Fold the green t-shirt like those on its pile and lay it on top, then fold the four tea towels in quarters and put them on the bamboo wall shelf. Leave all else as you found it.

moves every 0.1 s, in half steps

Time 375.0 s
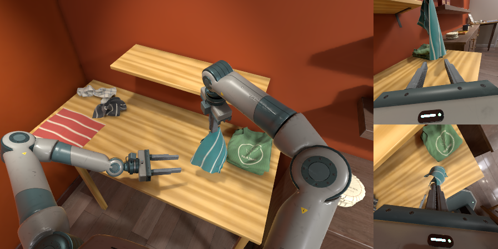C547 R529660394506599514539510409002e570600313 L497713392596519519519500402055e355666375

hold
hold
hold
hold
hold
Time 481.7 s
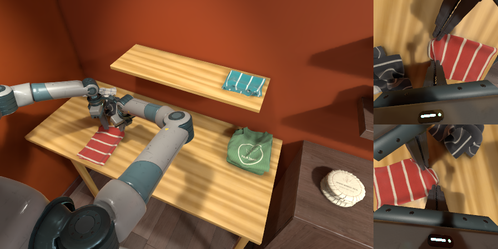C547 R416735460469592525570505571003e497649386 L395737463507600493505493400003e322650420

hold
hold
R499482490502494496500 L499480490504502499500
R496462482502488493500 L498462483507502496500
R494436470503480489500 L495436472513502493500
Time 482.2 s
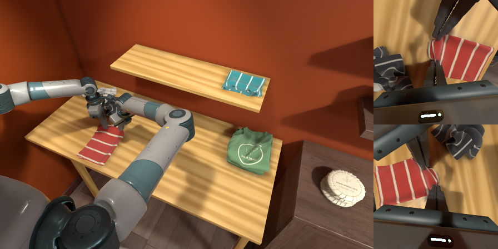C547 R416732458470592524568503574003e497647386 L395733462508600496504496400003e320648420

R491416459505476487500 L494418464516504491500e438454495
R490406452505474487500 L493408457516508491500
R489402447505476490500e513432499 L493406455512514492500
R489404445504478493500e516432496 L493406452507518496500
R490406443504480496500 L494408453506522497500
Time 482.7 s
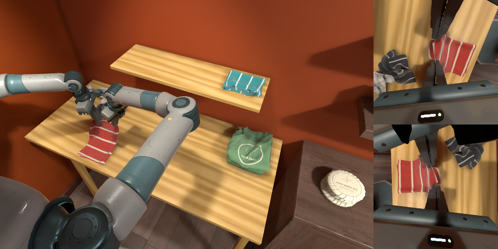C547 R414714449473593523555495583003e501633386 L394716454514599505498505400003e307637419

R493406446504482496500 L496408455506526500500
R497402453504484496500 L500404459504528502500
R505396465504484496500 L506398472504528502500
R513394476504484499500 L513394482506526500500
R517392486506484497500 L517394489506524500500e511442500
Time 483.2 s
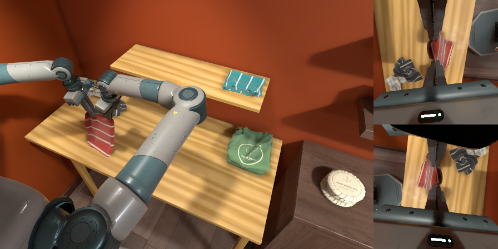C547 R414691440472593524543490590003e506620383 L395693447515599507477510403003e303627418

R521392491507486496500 L521392494508522500500
R519392491509488495500e508436482 L521390496510520499500
R517390492509490495500 L523390498511518497500
R517390498510494493500 L521390502513514496500
R520390503512496492500 L521392508514512495500
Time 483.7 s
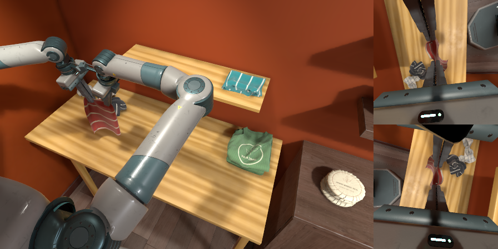C547 R418667439474592528536482592003e509606378 L399670447518598512464518408003e305614417

R521392510514500492500 L522392515516510496500e516444493
R522394518514500492500 L523394522517508495500
R523394522516502493500 L526394528517508495500
R526394528517502492500 L526396530516508493500
R527396532519502491500 L529396533517506492500
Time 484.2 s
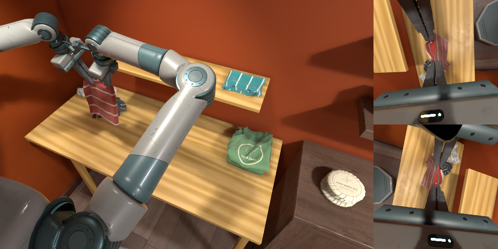C547 R424645444479590539535470589003e509594373 L405647453523595522459530414003e309603415

R529398536519502491500e488448484 L530396538520506492500e526454492
R530400540519502491500 L531398542521504494500
R531400545521502491500 L533400546523504492500
R535404549521500491500 L534404550521502491500
R537410553520498489500 L535410555521502491500
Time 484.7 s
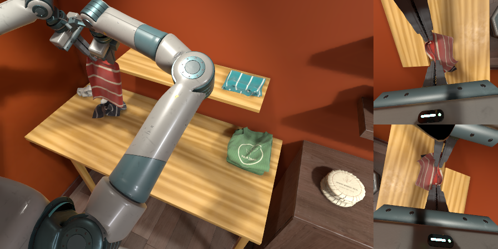C547 R430624454485585551533455583002e507584370 L411626463529589535459544420003e315594414

R534428550519498491500 L533426549520500492500
R527446543516498491500 L526446542519500493500
R516468526511500495500 L516470526
hold
hold
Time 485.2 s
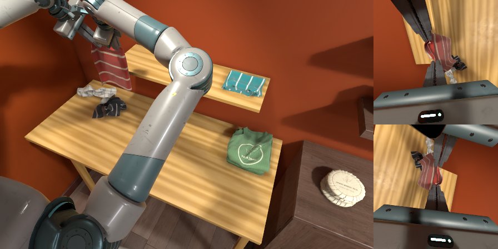C547 R435615462489581558530447579002e505581369 L416617470532585543460553425003e320591413

hold
hold
hold
hold
hold
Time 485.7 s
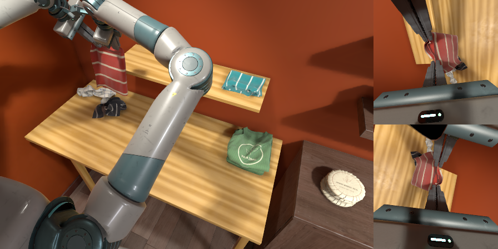C547 R435615461489581558530447579002e505581369 L416617470532585543460553425003e320591413

hold
hold
hold
hold
R511494503503498497500 L513496502504502499500
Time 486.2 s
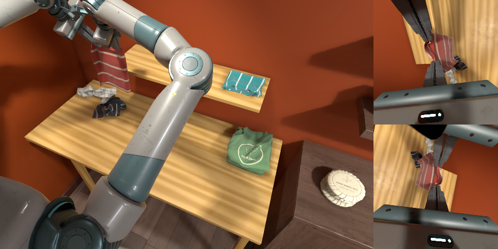C547 R435615461489581558530447579002e505581369 L416617470532585543460553425003e320591413

R525490512506498497500 L527496511506502497500
R543488528509498495500 L543496528510502496500e534502504
R554488543513498493500 L553496544514502495500
R553492560514498492500 L552496558516502493500
R546496569516498491500 L546496566519502493500
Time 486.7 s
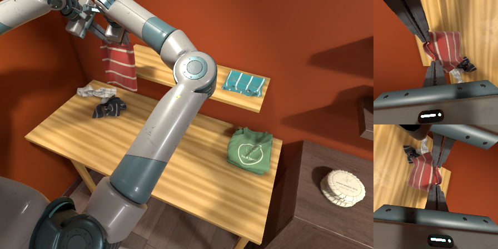C547 R443613469491577563526441576002e508583368 L424617477535581548461559429003e326591414

R537498575516498491500 L538498572519502493500
R533498576516498491500 L532500574517502495500
R532498574516498493500e484518521 L530498576516502493500
R535498575516500493500 L533498573516500493500
R536500573516500493500 L533500573516500493500
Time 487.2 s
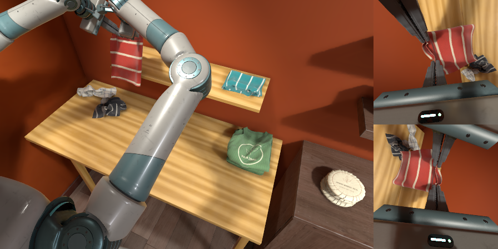C547 R451613486494571570522432570002e505587372 L432617494539574556462568437003e335595416

R535502575514500492500 L533502573516500493500e552522506
R533506573513500493500 L533506573514500495500e558522503
R532508572511500495500 L531508570513500493500e561522503
R527508560510500496500 L527508560511500495500
R521506546510500496500 L520504544510500496500
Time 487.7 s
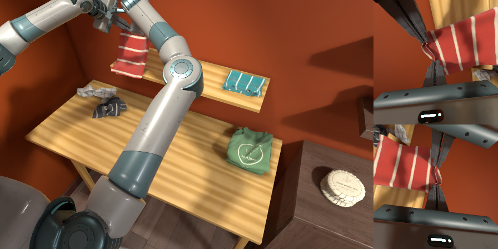C547 R458615502496565576519426564002e501591377 L439619509542567562465574443003e347599417

R513500526 L511500526
hold
hold
hold
hold
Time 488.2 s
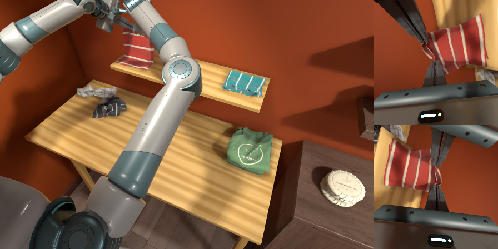C547 R460615505497563578518424562002e500593378 L441619513542565564465576445003e350600417

hold
hold
L499498496
R496498496
hold
hold
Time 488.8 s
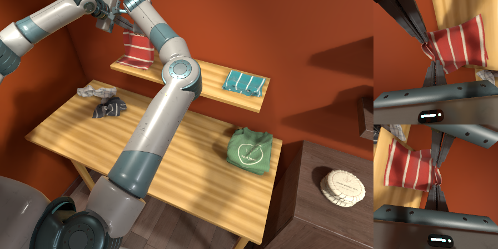C547 R460616505497563578518424562002e500593378 L441619513542565564465576445003e350600417

hold
R500506503 L500504503
R503516509 L501514510
R505530520500502497500 L505528520
R506542524499502496500 L508540526
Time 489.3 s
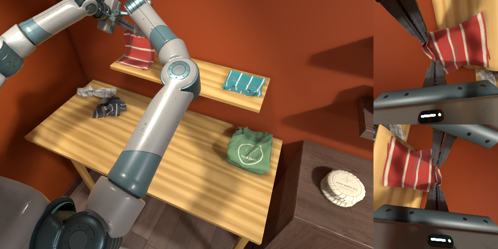C547 R460619508498563578518424562002e499594380 L441623516542565563465576445003e351602417

R505552520 L506548521501500501500
R501556510497500494500 L502554514501502504500
R496560496495496494500 L497556500501504507500
R492556483493494496500 L495554489501506510500
R487550468493492496500 L488550476500506508500
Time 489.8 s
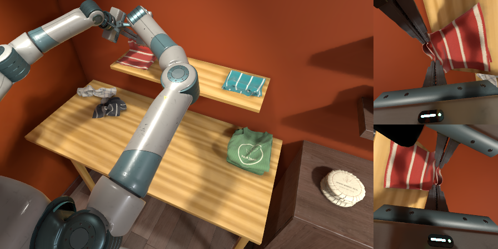C547 R460632509499566576514425565002e499600382 L442635518541566563461575446003e353608418

R483546458493492496500 L484542466500506508500
R479540451493494496500 L480536458498506507500e462512509
R476538448492494497500 L480532456497508508500e464508506
R476536448490494495500 L479530454497508508500e463506505
R476536448490494495500 L477530453497508508500
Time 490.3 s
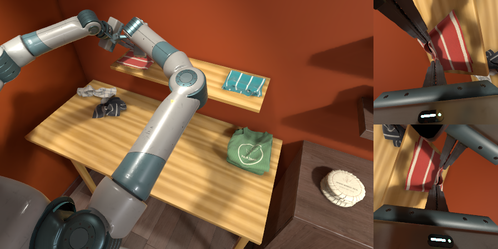C547 R456641499497570572508429569002e504601379 L438642509540569560454572448003e343610420

R476536448492492494500 L476530451497506508500
R476534448493494496500 L477528453497506508500
R480526456494494497500 L480522458498506507500
R483520464494496497500 L485516464
R489510477 L489508477500504503500
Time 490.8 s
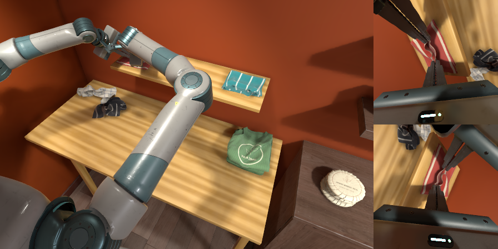C547 R452647490497572569504431572002e508602377 L435648501539572558449569449003e335611421

hold
hold
R500498497
R500498497
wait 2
R500500489 L497498494
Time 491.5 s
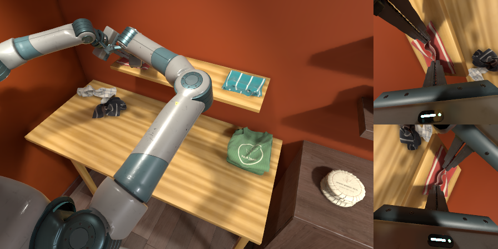C547 R452648489497573568503432573002e508602377 L434648500539572557448568449003e334611421

R500502483 L496500493
R502502476 L496500490
R502502476 L495500489
hold
hold
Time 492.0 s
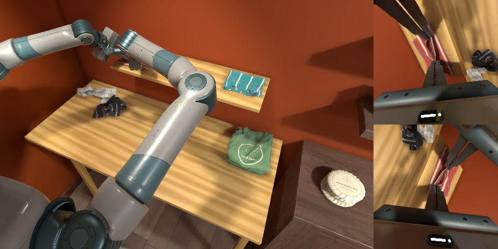C547 R452648486497573568503432573002e511602375 L434649499539572557448569449003e332611421

hold
hold
hold
hold
hold
R499498496500500500513 L499496496500500500513
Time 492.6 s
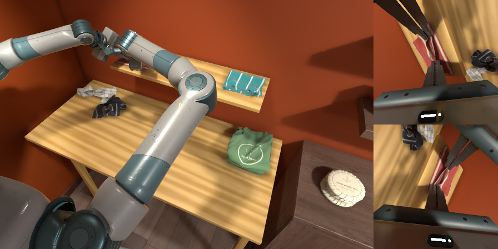C547 R452649486497573568503432573002e511602375 L433649499539572557448569449003e332611421

R499496496
R497496494 L497496494
R497494494 L497496494
hold
L499496496
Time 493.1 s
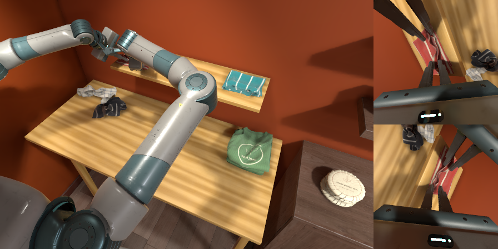C547 R452648485497573568503432573015e511601375 L433648499539572557448568449016e332611421

hold
hold
R496494487 L495494489
R494488476 L488488478
R490476463 L477476467
R486468453e509476483 L471468458
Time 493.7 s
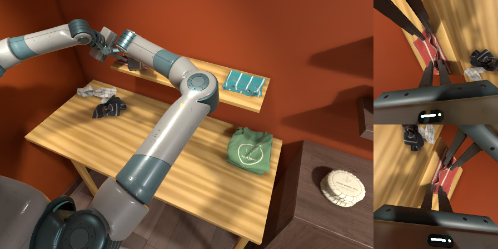C547 R451647482497573568503432573015e512600374 L432647496539572557448568449016e329610420

R484462449 L469460455
R485458446 L470458454e469470491
R487456449 L471456458e472470491
R487456452 L473458460499500501500
R490462460 L477462467
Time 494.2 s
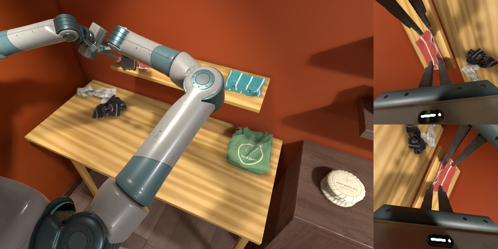C547 R449638472497573568503432573015e515593369 L426638487539572558448569449016e321604418

R492470469 L482470473
R495482480 L489480483
hold
hold
hold
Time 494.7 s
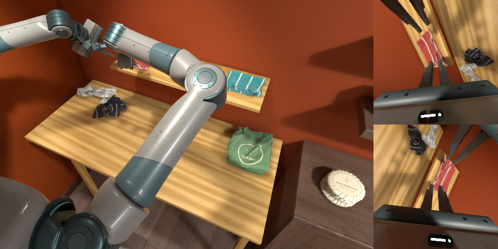C547 R448635468497573568503432573015e515591367 L423635484538572557447568449016e319602417

hold
hold
R500498483500500503484 L489498480501498499484
R502500465501502507500 L477502461501496499500
R506504442500504511500 L462512437501492499500
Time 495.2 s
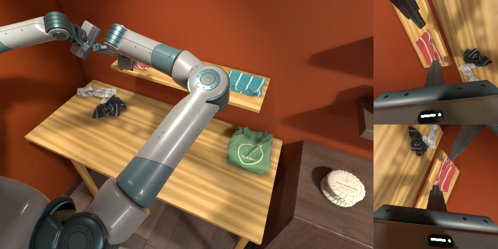C547 R448635466496573568504432573000e517591366 L422635481538572558448569449000e316602417

R509510425501504516500 L453524421501490499500
R512520417499506523500 L450542421503488497500
R515530417499508528500 L454558431504484496500
R515538428499510534500e564544451 L467574451504482496500e476530501
R514542442499512537500 L478584468503480497500
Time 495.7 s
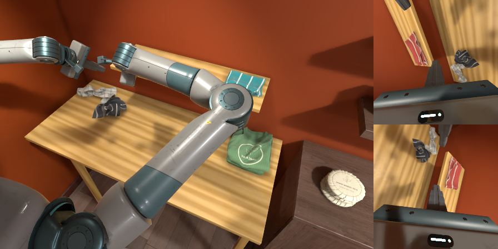C547 R451640448486571569522434572000e530597356 L412646466533569564456572446000e306606415

R513548455498512538500 L486594483503480497500
R511550462499512540500 L492602488504478496500
R509554469499512540500 L493608493504478496500
R509554472500512538500 L493610493506478495500
R506554475500512538500 L493610493506478495500
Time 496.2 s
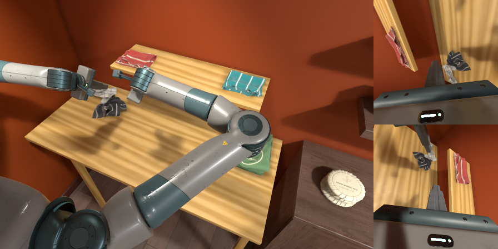C547 R454652442472565571547445569000e541611347 L411669464524566571468575442000e309618418

R506554478500512538500 L495608494506476495500e538572514
R505550482500512538500e532568461 L494604497506474495500
R505548482500512538500e527562461 L496600501506472495500
R503546483500512538500 L498600510507472493500
R502552484500512538500 L501604518507472493500
